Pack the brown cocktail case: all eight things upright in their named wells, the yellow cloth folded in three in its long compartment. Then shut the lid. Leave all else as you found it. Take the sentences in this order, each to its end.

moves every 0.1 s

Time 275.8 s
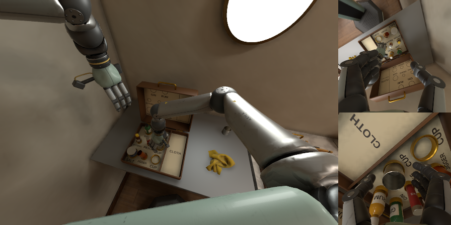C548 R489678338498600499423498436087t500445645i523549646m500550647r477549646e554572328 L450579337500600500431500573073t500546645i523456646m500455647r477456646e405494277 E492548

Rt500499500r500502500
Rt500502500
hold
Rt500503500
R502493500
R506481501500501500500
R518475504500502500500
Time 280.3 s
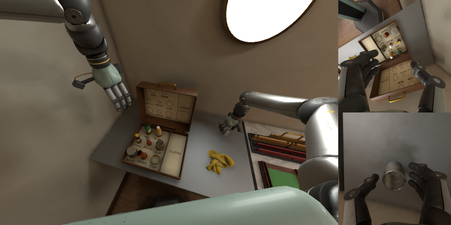C548 R612680367500600500401500484068t500454645i523539646m500540647r477539646e619566306 L450579337500600500431500573073t500546645i523456646m500455647r477456646e404494277 E492548

Rt500505500i500495500m500495500r500495500
Rt500505500i500495500m500495500r500495500
Rt500505500i500495500m500495500r500495500
Rt500505500i500495500m500495500r500495500
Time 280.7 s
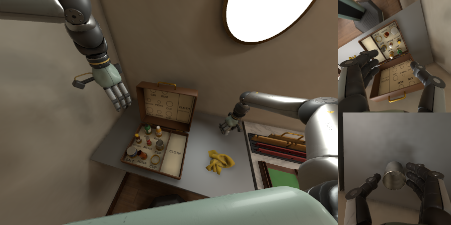C548 R612680367500600500401500484057t500459645i523533646m500535647r477534647e619566305 L450579337500600500431500573073t500546645i523456646m500455647r477456646e404494277 E492548

Rt500505500i500495500m500495500r500495500
Rt500505500i500495500m500495500r500495500
Rt500505500i500495500m500495500r500495500
Rt500505500i500495500m500495500r500495500
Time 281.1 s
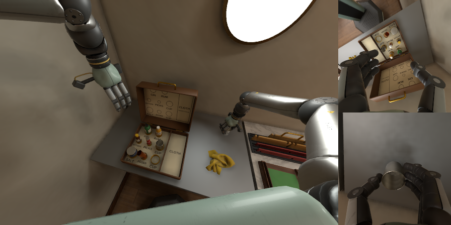C548 R612680367500600500401500484047t500464645i523528646m500530647r477528647e619566305 L450579337500600500431500573073t500546645i523456646m500455647r477456646e404494277 E492548

Rt500505500i500495500m500498500r500495500
Rt500499500i500495500m500500499r500495500
Rt500499500i500495500r500495500
Ri500495500m500499500r500495500
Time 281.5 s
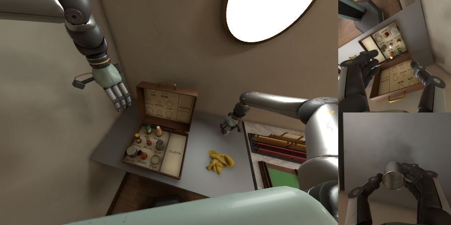C548 R612680367500600500401500484048t500464645i523522646m500530646r477522647e619566305 L450579337500600500431500573073t500546645i523456646m500455647r477456646e404494277 E492548

Ri500495500m500499500r500495500
Ri500495500m500500501r500495500
Ri500495500r500501500
Ri500495500r500501500
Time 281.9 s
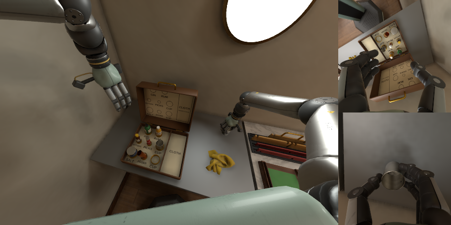C548 R612680367500600500401500484049t500464645i523516647m500530647r477521647e619566305 L450579337500600500431500573073t500546645i523456646m500455647r477456646e404494277 E492548

Ri500495500m500500499
Rt500506499i500498499m500496499r500496499
Rt500515497i500494498m500491498r500491498
Rt500517496i500494497m500491498r500491497
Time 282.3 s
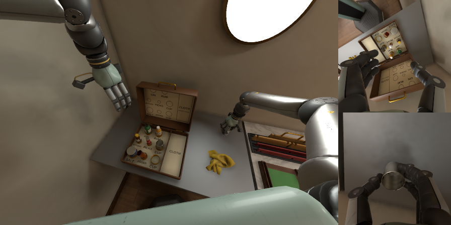C548 R612680367500600500401500484044t500466645i523514646m500528647r477520647e619566305 L450579337500600500431500573073t500546645i523456646m500455647r477456646e404494277 E492548

Rt500519495i500492497m500490498r500490497
Rt500521494i500491496m500489497r500488496
Rt500522494i500491496m500488497
Rt500523493i500489496m500486496r500486495
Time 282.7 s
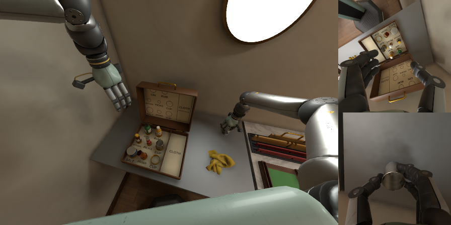C548 R612680367500600500401500484043t500467644i523513646m500528646r477520647e619566305 L450579337500600500431500573073t500546645i523456646m500455647r477456646e404494277 E492548

Rm500486497
R499496499i500490497
R498485499
R494473497500499500500e505486497
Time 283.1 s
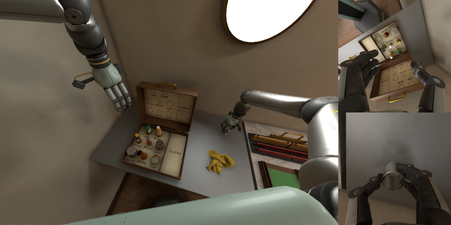C548 R611676367500600500401500484043t500467644i523513646m500528647r477519647e620565305 L450579337500600500431500573073t500546645i523456646m500455647r477456646e404494277 E492548

R481467491500498500500e507481496
R467468486500496500500
R456478482500495500500
R451491479500495501500i500490496
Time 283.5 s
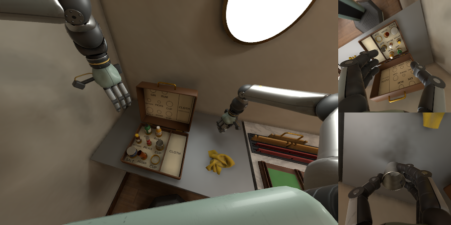C548 R597666361500600500402500478043t500467644i523513646m500528647r477519647e623558302 L450579337500600500431500573073t500546645i523456646m500455647r477456646e404494277 E492548

R448497478499494501500
R448499479499494500500e488500512
R448499479500494500500e486501514
R448499478500494501500e485501514
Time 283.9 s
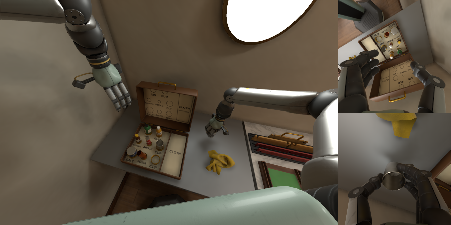C548 R575665352500600500405500469043t500467644i523513646m500528647r477519647e620558305 L450579337500600500431500573073t500546645i523456646m500455647r477456646e404494277 E492548

R448498477499494501500
R449498478499494501500
R449499478500494501500
R449499478500494501500
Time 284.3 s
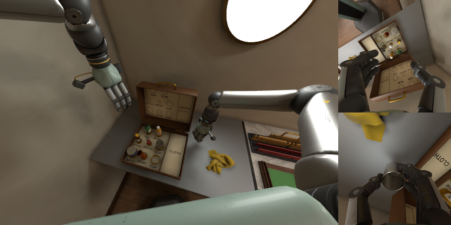C548 R553665343499600499408499461043t500467644i523513646m500528647r477519647e612560312 L450579337500600500431500573073t500546645i523456646m500455647r477456646e404494277 E492548

R448499479500494501500e468502521
R448499478500494501500
R449499478500494500500
R448499477499494500500
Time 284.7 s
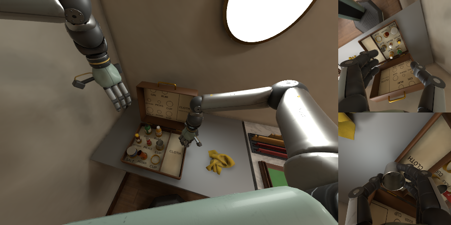C548 R531665334499600499412499452043t500467644i523513646m500528647r477519647e598561321 L450579337500600500431500573073t500546645i523456646m500455647r477456646e404494277 E492548

R449499478499494501500
R450499479500495501500
R449499478500494501500e452506512
R449499478500494501500e448503510
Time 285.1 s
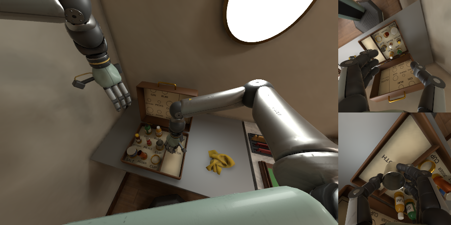C548 R511665327498600499416498446043t500467644i523513646m500528647r477519647e579564327 L450579337500600500431500573073t500546645i523456646m500455647r477456646e404494277 E492548

R450499478500494500500
R450499478500494500500
R455501480500495501500
R462504483500496501500
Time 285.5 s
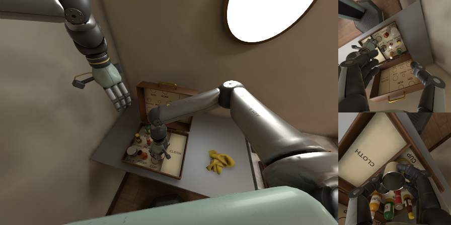C548 R489666317498600498421497438043t500467644i523513646m500528647r477519647e558567329 L450579337500600500431500573073t500546645i523456646m500455647r477456646e405494277 E492548

R474507488500497501500
R485508493500498501500
R494505497
hold
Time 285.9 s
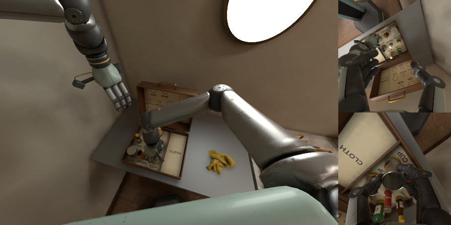C548 R482669315498600498423497437043t500467644i523513646m500528647r477519647e550570328 L450579337500600500431500573073t500546645i523456646m500455647r477456646e405494277 E492548

hold
hold
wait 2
R502500499
hold
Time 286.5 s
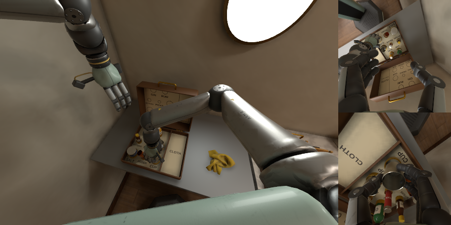C548 R482669315497600498423497437043t500467644i523513646m500528647r477519647e550570328 L450579337500600500431500573073t500546645i523456646m500455647r477456646e405494277 E492548

hold
hold
R501500499
R501503499
R501505499
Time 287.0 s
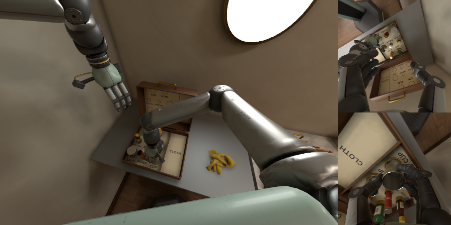C548 R483670315497600498423497437043t500467644i523513646m500528647r477519647e550570328 L450579337500600500431500573073t500546645i523456646m500455647r477456646e405494277 E492548

R501505498501500500500
R501504499
R501504499
R501505499
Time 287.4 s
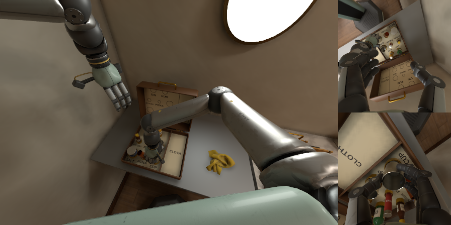C548 R483672315498600499423497437043t500467644i523513646m500528647r477519647e550572327 L450579337500600500431500573073t500546645i523456646m500455647r477456646e405494277 E492548

R501505499
R501505499
R500505499t500523494m500485496
R500505499
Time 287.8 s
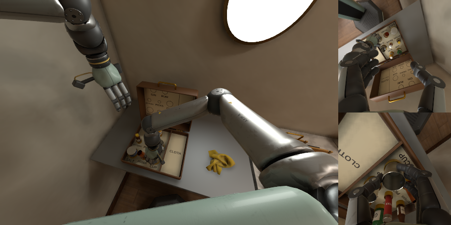C548 R483675315498600499423497436043t500467644i523513646m500528647r477519647e549573327 L450579337500600500431500573073t500546645i523456646m500455647r477456646e405494277 E492548

R501505499
R501505499
R501504499
R501504499
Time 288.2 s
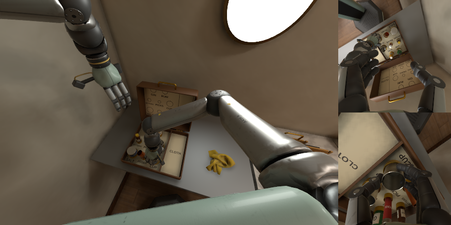C548 R482677315498600499423497437043t500467644i523513646m500528647r477519647e549575326 L450579337500600500431500573073t500546645i523456646m500455647r477456646e405494277 E492548

R501504499
hold
Rt500525493i500489496m500484495r500485495
Rt500529491i500487495m500482494r500483494
Rt500532489i500486494m500481494r500482493
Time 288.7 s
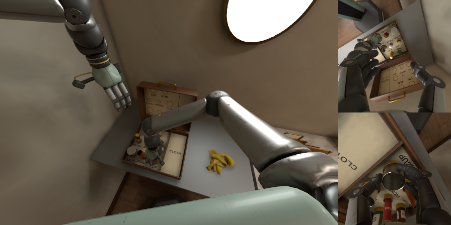C548 R482678315498600499423497436042t500467644i523512646m500527646r477519646e549575326 L450579337500600500431500573073t500546645i523456646m500455647r477456646e405494277 E492548

R501499499m500481494
Rr500482493
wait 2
Rt500525493i500489496m500485496r500486496
Rt500509499i500496499m500495499r500495499
Rt500499500i500501500m500501500r500501500
hold
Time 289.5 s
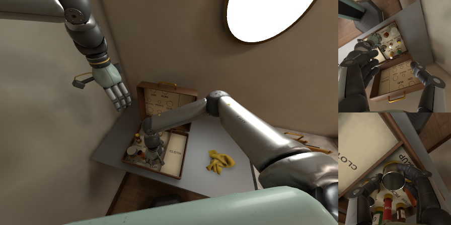C548 R482678315498600499423497436046t500465645i523514646m500529647r477521647e549575326 L450579337500600500431500573073t500546645i523456646m500455647r477456646e405494277 E492548

Ri500501500m500501500
Rt500500499r500501500
Rt500498500i500503500m500503500r500503500
Rt500493500i500510500m500507500r500509500
Rt500489500i500518499m500510500r500517499
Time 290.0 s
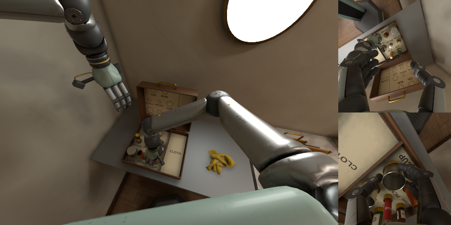C548 R482678315498600499423497436049t500464644i523516646m500531647r477523647e549575326 L450579337500600500431500573073t500546645i523456646m500455647r477456646e405494277 E492548

Rt500488500i500522500m500511500r500518499
Rt500493500i500518500m500506500r500512500
Rt500497500
Rt500501500
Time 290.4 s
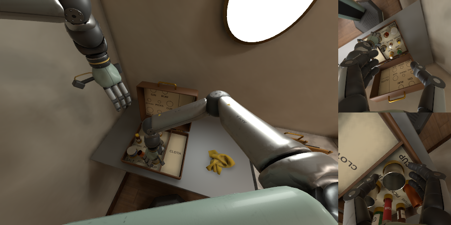C548 R482678315498600499423497436070t500453645i523539646m500541647r477541647e549575326 L450579337500600500431500573073t500546645i523456646m500455647r477456646e405494277 E492548

hold
R501498499t500503500
R501490499
R501479499t500503501
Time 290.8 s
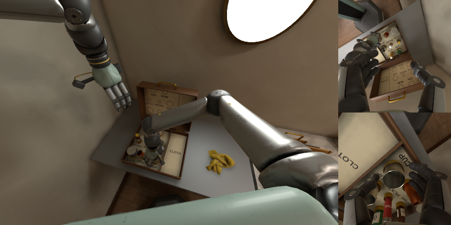C548 R483675315497600499423497436067t500456645i523540646m500541647r477541647e549574327 L450579337500600500431500573073t500546645i523456646m500455647r477456646e405494277 E492548

R501467499
R501459499t500501500e499464506
R501459499t500501500e496461505
R501464499e498465503
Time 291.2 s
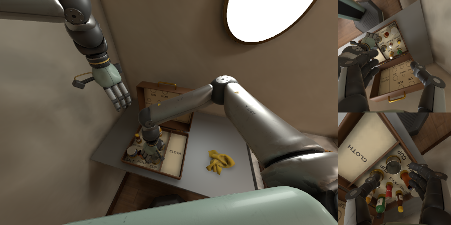C548 R483659315497600499423497437066t500457645i523540646m500541647r477541647e550562329 L450579337500600500431500573073t500546645i523456646m500455647r477456646e405494277 E492548

R501473499e498471502
R501481500e498479500 Le501500503
R501491499
hold
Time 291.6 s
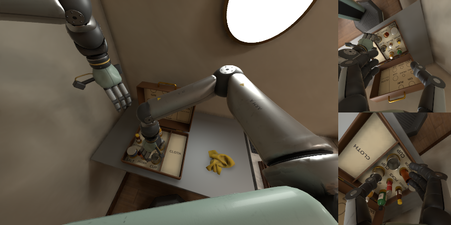C548 R483653315498600499423497437066t500457645i523540646m500541647r477541647e550553329 L450579337500600500431500573073t500546645i523456646m500455647r477456646e405494277 E492548

hold
Ri500501500
R500499499t500495501i500510502m500505501r500509501
Rt500484503i500529500m500516502r500524500
Rt500475502i500544494m500526501r500544493
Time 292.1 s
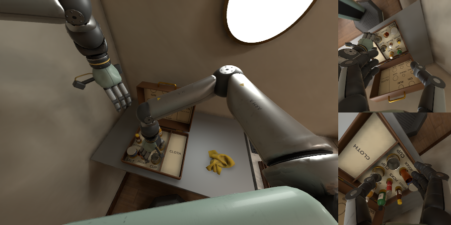C548 R482653315498600499423497437084t500449647i523559648m500551649r477557648e550553329 L450579337500600500431500573073t500546645i523456646m500455647r477456646e405494277 E492548

Rt500473499i500545486m500527499r500545487
Rr500532486
Rt500488497i500516489
Ri500510492r500511492
